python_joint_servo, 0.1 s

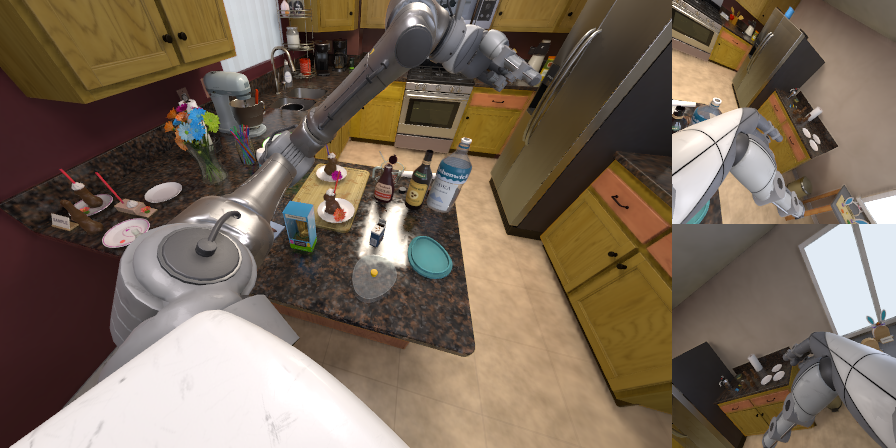R joints 15 100 48 132 -112 100 -52, 443 -396 667, 89 20 -42, 27 -95 13, 104, tips 9 -10 133, 25 112 135, 7 113 135, -11 113 131. L joints 59 51 -15 114 75 -68 105, 672 118 604, 4 -95 -30, -97 -11 22, 64, tips 10 4 134, 16 -105 136, 6 -48 81, -11 -43 71. Torso joints 915. Base. Head 43 45. Camera 114 54 700, 51 48 -71, 69 -73 0
right.servo_j([0.260, 1.737, 0.833, 2.307, -1.956, 1.752, -0.908])
right.gripper.move(0.104)
right.move_thumb(0.009, -0.010, 0.133)
right.move_index(0.025, 0.112, 0.135)
right.move_middle(0.007, 0.113, 0.135)
right.move_ring(-0.011, 0.113, 0.131)
left.servo_j([1.033, 0.889, -0.258, 1.997, 1.302, -1.195, 1.828])
left.gripper.move(0.064)
left.move_thumb(0.010, 0.004, 0.134)
left.move_index(0.016, -0.105, 0.136)
left.move_middle(0.006, -0.048, 0.081)
left.move_ring(-0.011, -0.043, 0.071)
torso.move(0.915)
base.move(0.000, 0.000, 0.000)
head.move(0.757, 0.792)

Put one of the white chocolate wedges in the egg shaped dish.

right.servo_j([0.260, 1.738, 0.834, 2.308, -1.955, 1.753, -0.907])
left.servo_j([0.969, 0.938, -0.234, 2.060, 1.278, -1.201, 1.844])
left.gripper.move(0.052)
left.move_thumb(0.011, -0.005, 0.134)
left.move_index(0.016, -0.095, 0.136)
left.move_middle(0.006, -0.048, 0.080)
head.move(0.756, 0.792)
